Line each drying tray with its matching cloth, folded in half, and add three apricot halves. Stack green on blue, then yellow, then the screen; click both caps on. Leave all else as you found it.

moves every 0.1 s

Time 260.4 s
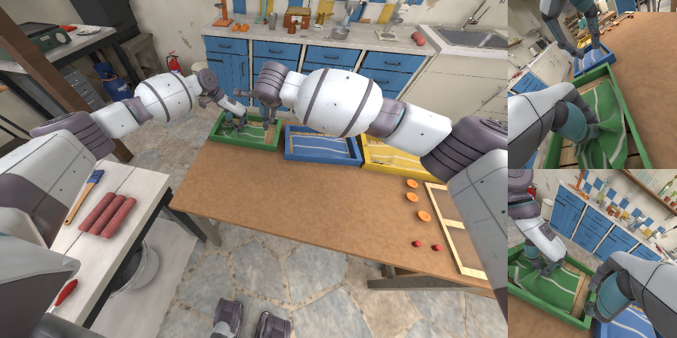C555 R516617389500600500526500597026t521535653i530581655m506581655e608565302 L482644413500600500400500500000t521451654i529435655m506438654e390580328 E515554

hold
L500502500i499522491
hold
L500501500
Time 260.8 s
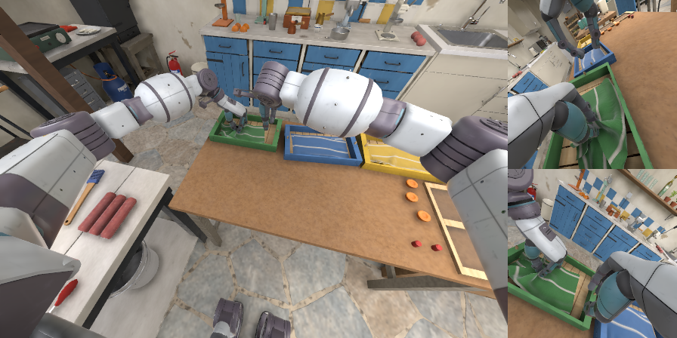C555 R516617389500600500526500597026t521535653i530581655m506581655e608565302 L482644413500600500400500500000t522450654i534436655m506439653e390580328 E515554

Lt503469487i495520491
hold
L500502500
Li500522490
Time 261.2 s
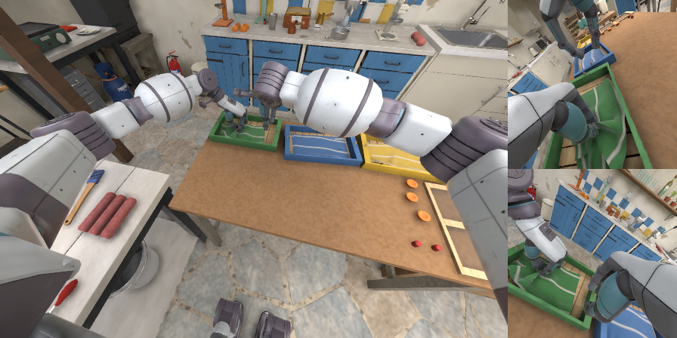C555 R516617389500600500526500597026t521535653i530581655m506581655e608565302 L482644413500600500400500500000t520449653i528435656m506439653e390580328 E515554

hold
L500501501
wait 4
L500502500
hold
hold
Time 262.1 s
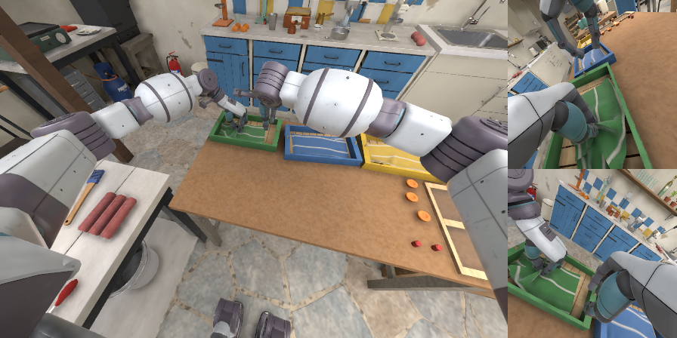C555 R516617389500600500526500597026t521535653i530581655m506581655e608565302 L482644413500600500400500500000t520449653i527434655m506439653e390580328 E515554

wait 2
L500500500
L500499500
L500495501500499500500
L500490501
L500486500501498500500
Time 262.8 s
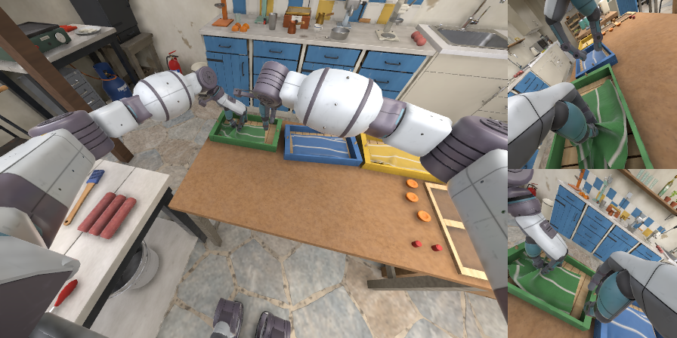C555 R516617389500600500526500597026t521535653i530581655m506581655e608565302 L482641413500600500400500499000t520449653i527434655m505439653e389579328 E515554

L501485499
L501485499500498500500
L501485500
L500486501500498500500
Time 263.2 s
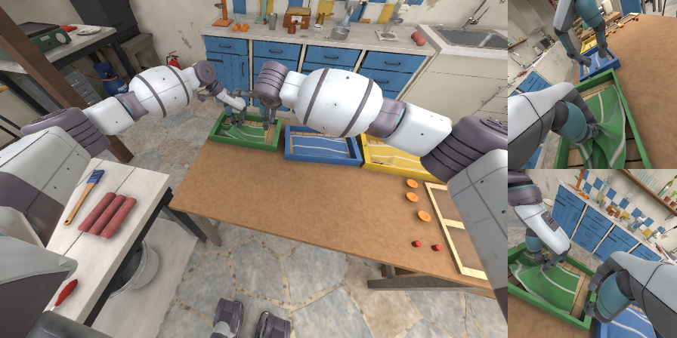C555 R516617389500600500526500597026t521535653i530581655m506581655e608565302 L482635413500600500400500496000t520449653i527434655m506439653e388577328 E515554

L501486501
L500486500500499500500
L500487500500499500500
L500492500
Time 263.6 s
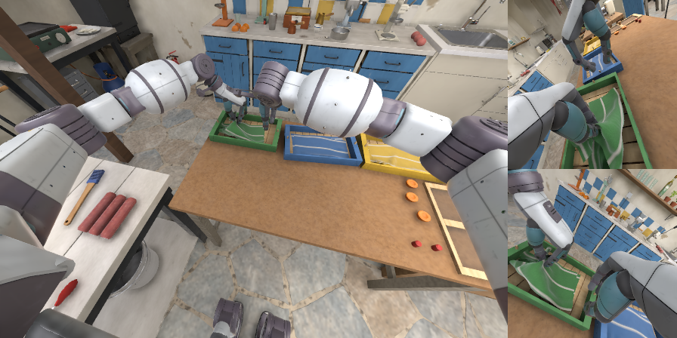C555 R516617389500600500526500597026t521535653i530581655m506581655e608565302 L482630413500600500400500494000t520449653i527434656m506439653e387575328 E515554

L500496500
hold
L500499500
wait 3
R501500499t500497500i500503500m500503500 L500499500500499500500
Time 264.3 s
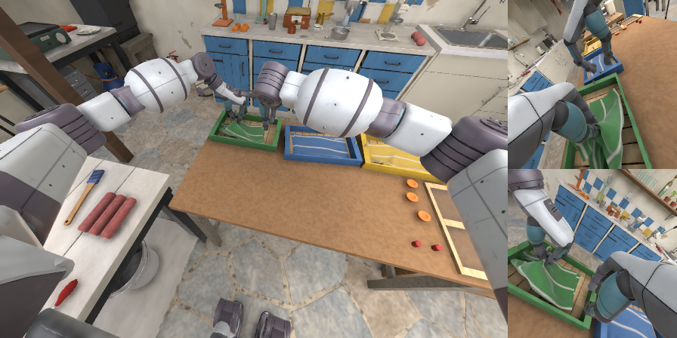C555 R516617389500600500526500597026t521535653i530581655m506582655e608565302 L483630413500600500400500494000t520449653i527434656m506439653e387575328 E515554

R503499498500500501500t500493500i500507500m500507500 L500497500
R508497495500500503500t500490500i500509500m500509500 L500491498500497500500e494493499
R513495491501500505500t500489500i500510500m500510500 L500484496500495500500e491490498
R521492485502501507500t500492500i500508500m500508500 L499475495500492500500e487487496
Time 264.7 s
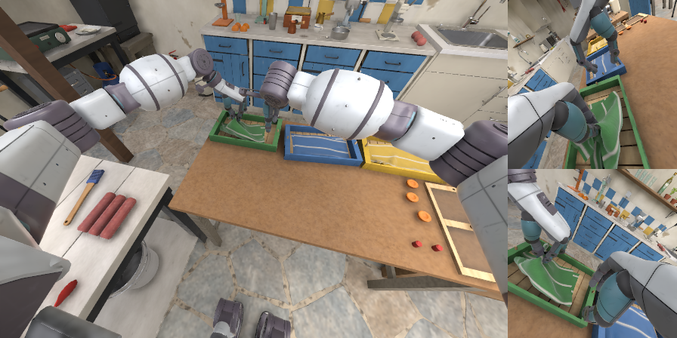C555 R519615386496600501526500597049t521524653i530593655m506593655e612566299 L483625412500600500401500489000t520449653i527434656m506439653e385572327 E515554

R526490481502501509500t500495500 L500469493500490500500
R530489479502501511500 L499466493500489500500
R530490479502501512500e541505463 L500464492500489499500
R530490479503501512500 L500465491500489499500
